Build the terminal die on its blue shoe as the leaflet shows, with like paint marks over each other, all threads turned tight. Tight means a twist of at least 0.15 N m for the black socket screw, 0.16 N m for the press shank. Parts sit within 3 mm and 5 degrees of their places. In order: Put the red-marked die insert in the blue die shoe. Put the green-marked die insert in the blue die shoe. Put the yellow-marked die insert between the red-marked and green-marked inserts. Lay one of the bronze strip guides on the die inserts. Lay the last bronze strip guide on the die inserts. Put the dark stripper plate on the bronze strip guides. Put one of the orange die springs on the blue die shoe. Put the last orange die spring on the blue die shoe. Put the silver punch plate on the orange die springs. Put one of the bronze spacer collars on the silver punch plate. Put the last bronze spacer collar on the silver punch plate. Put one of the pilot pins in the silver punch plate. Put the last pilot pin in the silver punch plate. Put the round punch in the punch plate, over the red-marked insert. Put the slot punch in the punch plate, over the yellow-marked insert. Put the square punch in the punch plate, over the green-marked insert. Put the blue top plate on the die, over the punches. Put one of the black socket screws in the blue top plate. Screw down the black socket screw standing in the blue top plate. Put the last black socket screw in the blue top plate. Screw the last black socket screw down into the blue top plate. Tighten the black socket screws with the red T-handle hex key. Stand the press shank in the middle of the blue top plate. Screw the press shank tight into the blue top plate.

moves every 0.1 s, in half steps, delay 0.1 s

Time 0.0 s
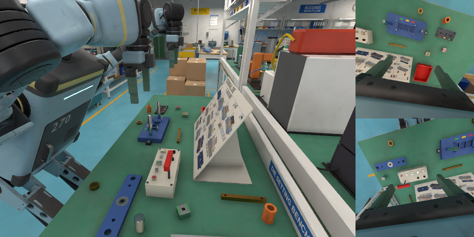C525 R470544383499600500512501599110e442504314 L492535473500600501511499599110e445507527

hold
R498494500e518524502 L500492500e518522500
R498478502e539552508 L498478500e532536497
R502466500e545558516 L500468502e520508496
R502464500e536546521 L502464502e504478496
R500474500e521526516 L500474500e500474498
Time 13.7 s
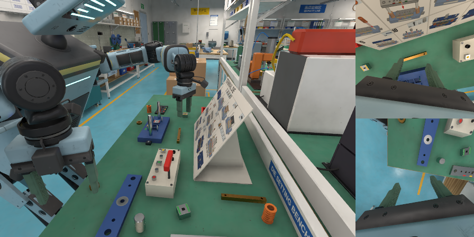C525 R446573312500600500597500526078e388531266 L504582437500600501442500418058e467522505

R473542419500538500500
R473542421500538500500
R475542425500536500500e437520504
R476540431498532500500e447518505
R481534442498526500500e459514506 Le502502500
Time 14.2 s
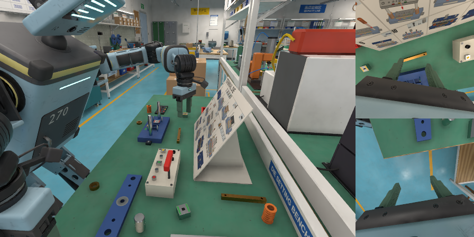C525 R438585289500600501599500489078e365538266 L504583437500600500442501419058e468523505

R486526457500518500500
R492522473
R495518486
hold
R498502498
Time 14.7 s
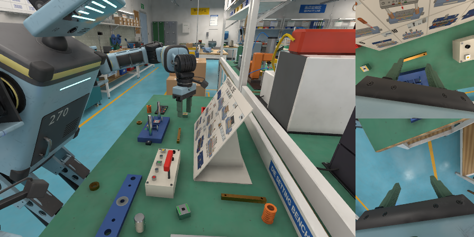C525 R436591282500600501598501481078e361539267 L504582437500600500442501419058e468523505

R500500500
hold
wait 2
B501500503
B502500513
B504500528
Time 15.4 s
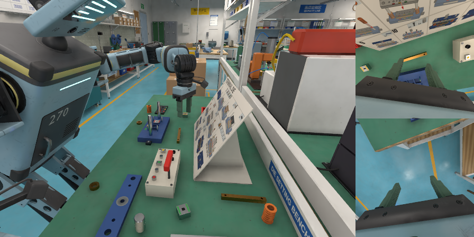C525 R437590282500600501598500482078e363539267 L504582438500600501442501418058e467523507

B507500543
B509501554
B511501564
B512501569
B512501572
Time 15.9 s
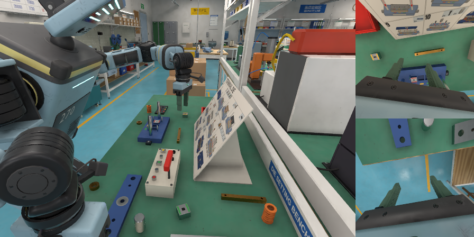C525 R465591298500600501600500501078e399539269 L502582464500600501459501409058e450523525

B511501573
B511501570
B510501563
B509501554
B507500542
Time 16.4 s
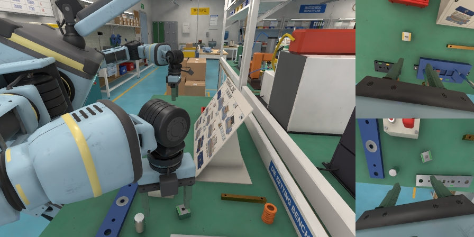C525 R495591324499600500597501524078e433539279 L492582494500600500481500402058e430523540

L498500499 B504500527
B502500512
hold
hold
hold
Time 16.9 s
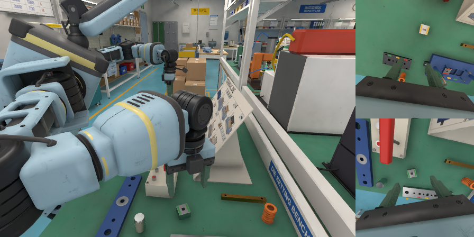C525 R504591336499600500595501532078e446539286 L486582505500600500490500400058e420523545

hold
E499500
E485500
E458500
E428501
E410501
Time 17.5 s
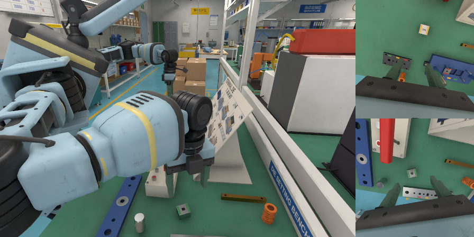C525 R504591336499600500595500532078e446539286 L486582505500600501490501400058e420523545

E414501
E439500
hold
hold
hold
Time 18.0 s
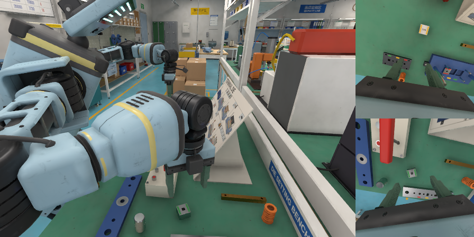C525 R504591336499600500595500532078e446539286 L486582505500600501490501400058e420523545

hold
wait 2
R500508500
R500518500
R500530500
R500540502
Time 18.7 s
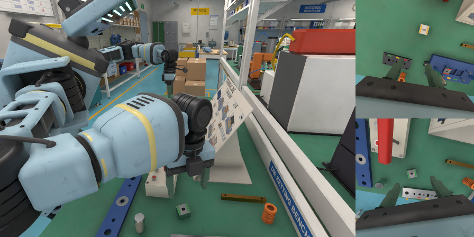C525 R504592336499600500595500532078e446539286 L486582505500600501490501400058e420523545

R500542502
R500536500
R500526500
R500514500
R500506502
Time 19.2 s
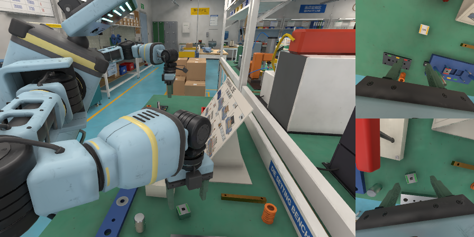C525 R504602336499600500595501532078e447539286 L486582505500600501490501400058e420523545

hold
R500500500
hold
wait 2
R500510500498500498500
R500518502
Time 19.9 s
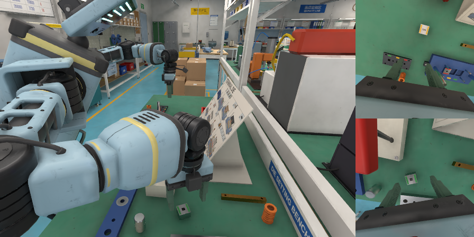C525 R504603336500600500595500532078e447539286 L486582505500600501490501400058e420523545

R500526502
R500528500
R500524500
R500514500
R500506500
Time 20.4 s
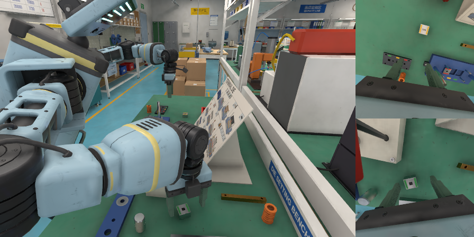C525 R504609337500600499595500532078e448539286 L486582505500600501490501400058e420523545

hold
hold
R500500500500500500460
R500500500500500500460
R500500500500500500460
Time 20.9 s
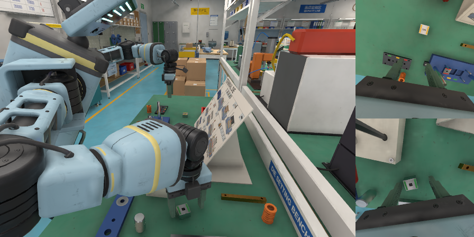C525 R504610336500600499595500532064e448539286 L486582505500600501490501400058e420523545

R500500500500500500463
hold
hold
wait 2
R500488500 L509508497
R500474502502500500500 L521518495
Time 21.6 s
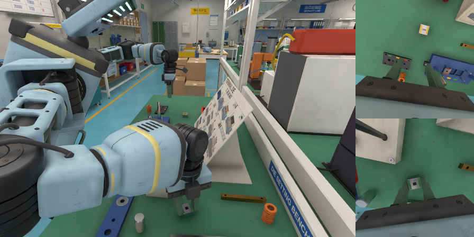C525 R504610336500600499595500532032e448539286 L486582505500600501490501400058e420523545

R502454511 L538534490498500500500
R506436523500502500500 L555546485
R509430548500506502500 L564558482500498500500
R513436571500510502500 L565558484
R512448587500512500500 L555554487
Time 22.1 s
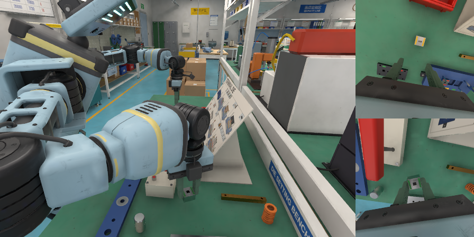C525 R505597342500600500595500530032e451538287 L497592502500600500491500400058e430529538

R509462595500512500500 L540544490
R502472600500512500500e579486549 L523530496
R500478601500512500500e580482555 L512518498
R497484605502512500500e577482563 L504510499
R493490604502512500500e572486568
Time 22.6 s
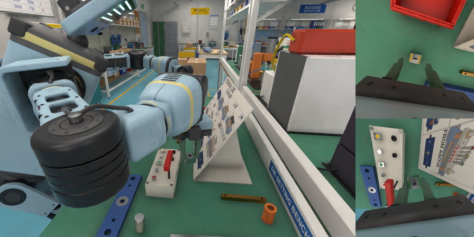C525 R507587368500600500598500519032e472535300 L507602500500600500491500400058e437535530

R489490604500512500500e569486574
R485494603500512500500e564484579
R480498602502514500500 L500500500
R476498601502514500500
R472498601500512500500
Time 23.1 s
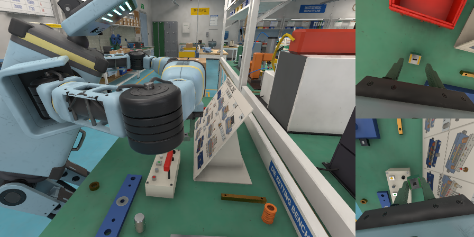C525 R503585398500600500600500506032e493531325 L507603499500600500491500400058e437536530

R468498600500512500500
R462500597502512500500e533490594
R455500594502512500500e527490597
R449500591500512500500e521490597 Le502498498
R444500586500512500500e513490593
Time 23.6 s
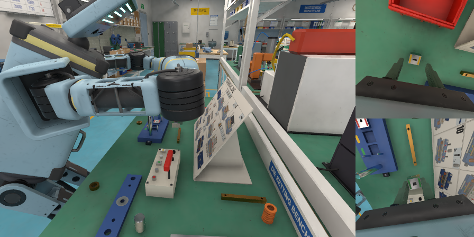C525 R493585425500600500600500495032e502528351 L507603499500600500491500400058e437536530

R436504583502510500500e507492596
R429510574502506500500 L500504500
R428512559
R430514545
R443524527
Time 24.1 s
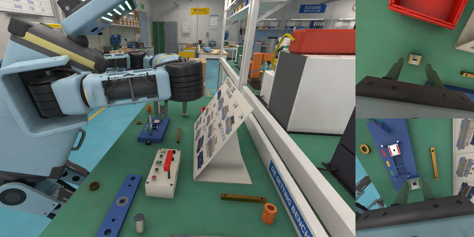C525 R476587445500600500599500488032e502528374 L507603499500600500491500400058e437535530

R459530514
R479524505
R492518501
R498510500
hold
